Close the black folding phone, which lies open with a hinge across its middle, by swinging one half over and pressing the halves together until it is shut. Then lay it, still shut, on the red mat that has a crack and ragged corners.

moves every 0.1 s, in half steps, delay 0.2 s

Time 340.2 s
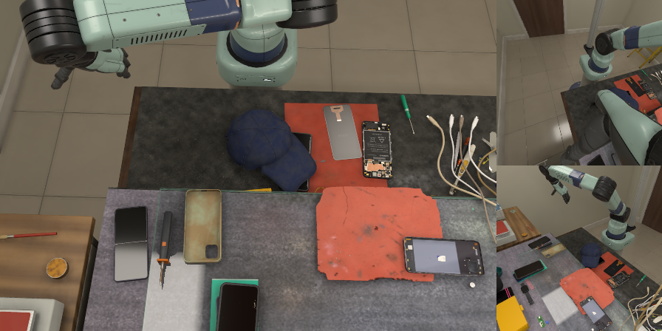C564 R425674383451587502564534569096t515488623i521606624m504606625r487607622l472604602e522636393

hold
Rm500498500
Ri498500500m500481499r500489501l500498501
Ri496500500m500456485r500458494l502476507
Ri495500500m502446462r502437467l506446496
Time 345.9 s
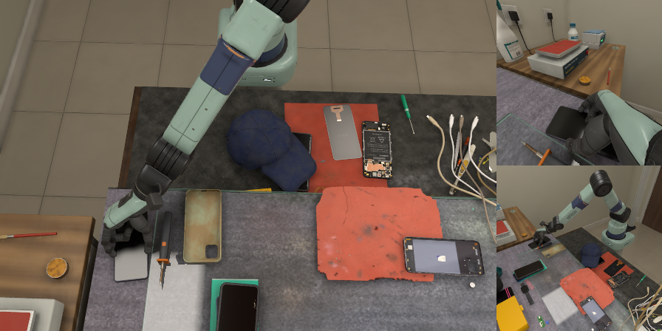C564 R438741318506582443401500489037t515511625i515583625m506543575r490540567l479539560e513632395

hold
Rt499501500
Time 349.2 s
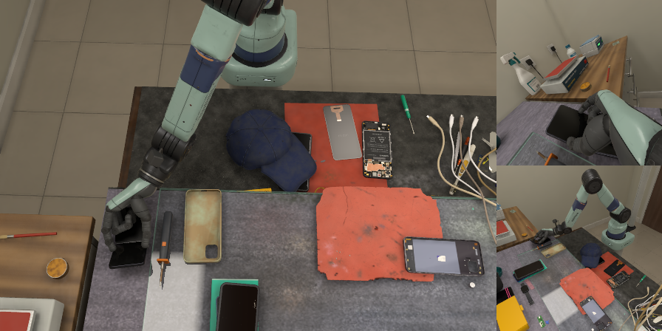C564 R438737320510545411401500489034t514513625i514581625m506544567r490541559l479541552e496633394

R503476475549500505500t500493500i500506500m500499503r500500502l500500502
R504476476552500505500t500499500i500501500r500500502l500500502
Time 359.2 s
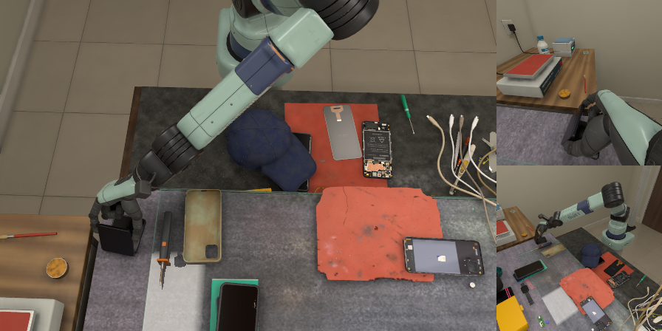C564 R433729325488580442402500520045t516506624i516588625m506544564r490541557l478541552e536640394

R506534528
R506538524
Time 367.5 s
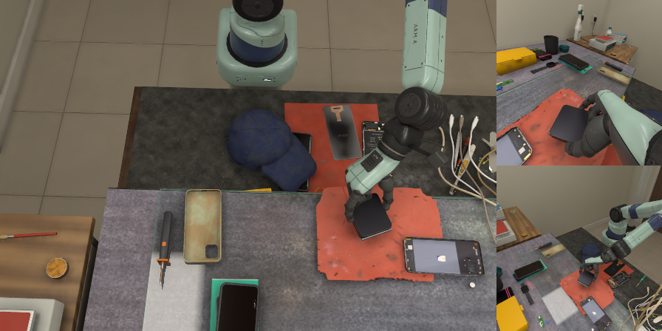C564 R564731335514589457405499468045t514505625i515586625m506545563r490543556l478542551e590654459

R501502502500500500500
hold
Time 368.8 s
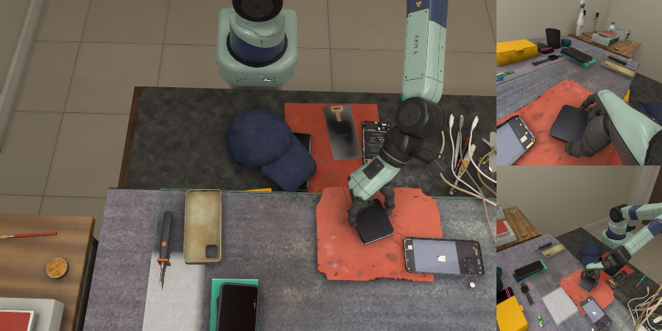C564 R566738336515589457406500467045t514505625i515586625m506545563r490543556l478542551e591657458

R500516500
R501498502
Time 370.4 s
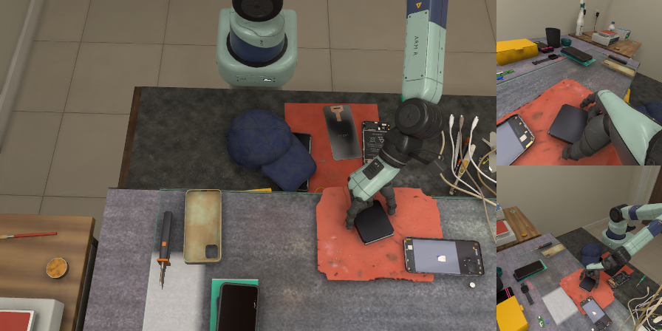C564 R566739336515589457406500467059t515496624i515597625m506544567r490541560l478539553e592658458

R500484500m500500504r500500502l500500502
R498462504r500500502
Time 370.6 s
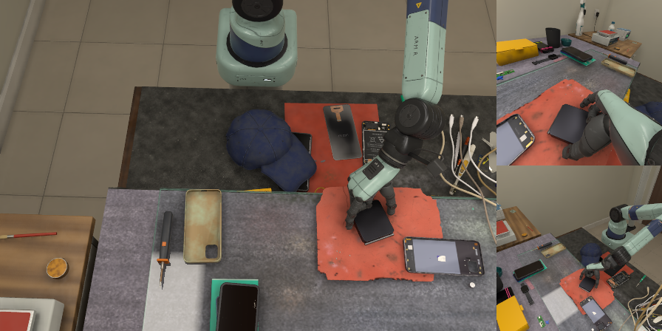C564 R566739336515589457406500467058t515497625i515597625m506544571r490541561l479539556e592658458

R494436515r500500502l501500502
R490412526r500500502
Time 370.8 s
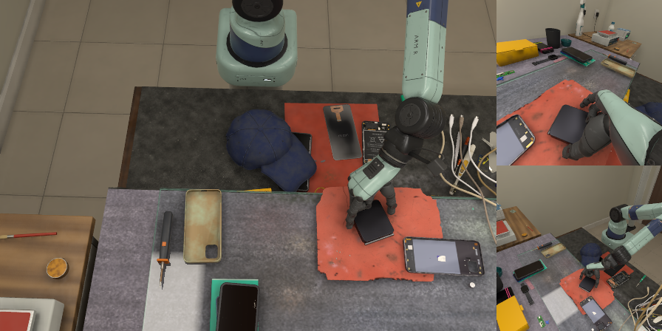C564 R566738336515589457406500467058t515497625i515596625m506544573r490541563l478539557e591657458

R487394538r500500502l500500502
R486394541
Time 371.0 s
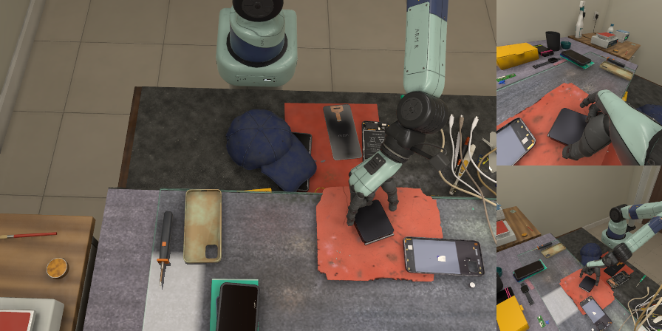C564 R565732337515589457406500467058t515497625i515596625m506544574r490541564l479539558e590655459

R487408538r500500501l500500501
R489434529
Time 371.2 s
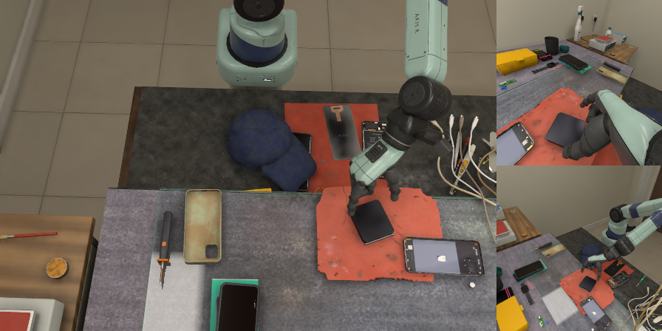C564 R564724340515589457406500467058t515497625i515596625m506544574r490541565l479539559e588650463

hold
hold
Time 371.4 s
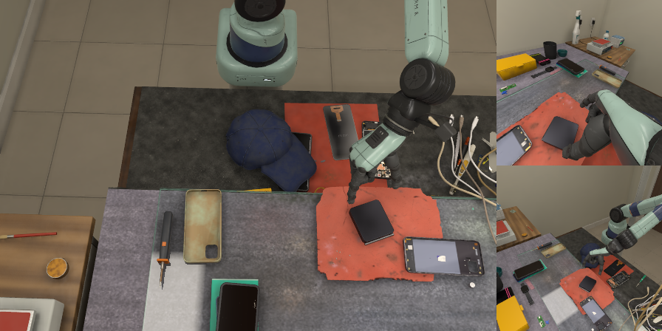C564 R563716343516589457406501467058t515497625i515596625m506544574r490541566l479539559e585646468

hold
hold
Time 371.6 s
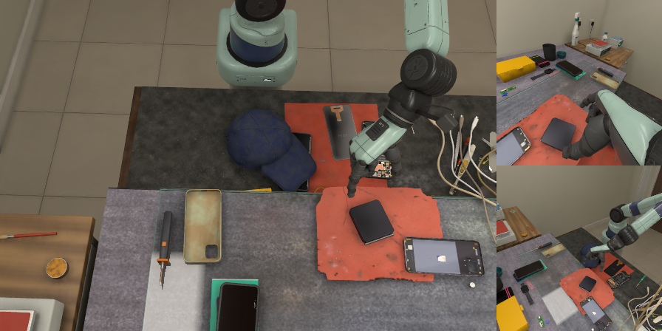C564 R563713344515589457406501467058t515497625i515596625m506544574r490541566l479539559e583644470

hold
hold
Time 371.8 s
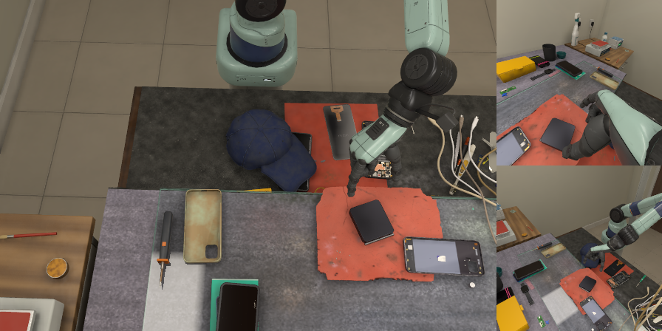C564 R563713344515589457406500467058t515497625i515596625m506544574r490541566l479539559e583644470

hold
hold
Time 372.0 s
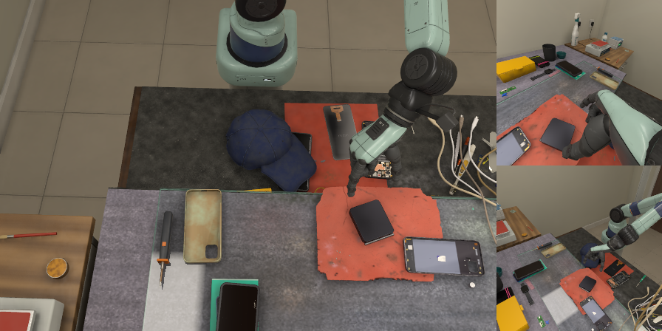C564 R563713344515589457406500467058t515497625i515596625m506544574r490541566l479539559e583644470

hold
hold
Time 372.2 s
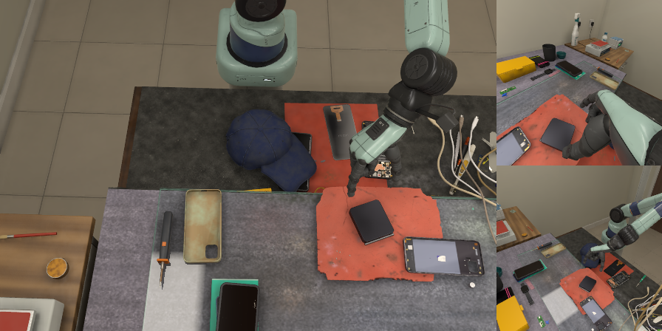C564 R563713344515589457406500467058t515497625i515596625m506544574r490541566l479539559e583644470

hold
hold
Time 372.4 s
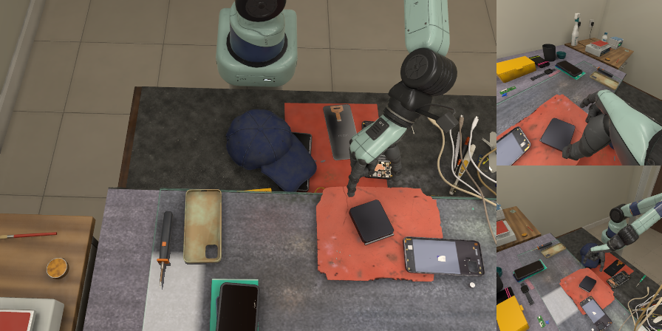C564 R563713344515589457406500467058t515497625i515596625m506544574r490541566l479539559e583644470

done
